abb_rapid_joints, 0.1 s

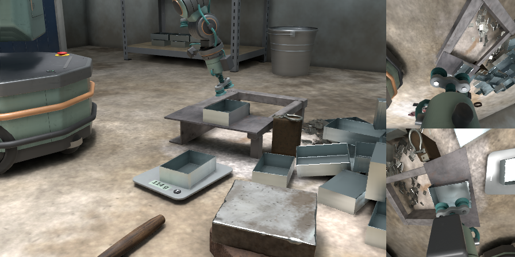R joints 116 -12 -11 88 -12 -8 57, 650 -214 191, 33 0 -94, -67 -71 -24, 40. L joints 130 -1 31 86 15 -39 71, 602 27 355, 7 -24 -97, 87 -46 17, 40. Torso joints 18. Camera 340 -1299 458, 19 93 -32, 98 -20 -1
T_ROB_R: MoveAbsJ [116.0,-11.8,-10.8,88.3,-12.4,-8.2,57.4], vmax, fine, tool0;
T_ROB_R: g_MoveTo 40.0;
T_ROB_L: MoveAbsJ [130.1,-0.6,31.5,85.7,15.1,-38.9,71.2], vmax, fine, tool0;
T_ROB_L: g_MoveTo 40.0;
Set_torso [17.9];

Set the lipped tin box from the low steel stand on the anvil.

T_ROB_R: MoveAbsJ [112.1,-12.6,-7.8,81.7,-6.6,-14.5,58.0], vmax, fine, tool0;
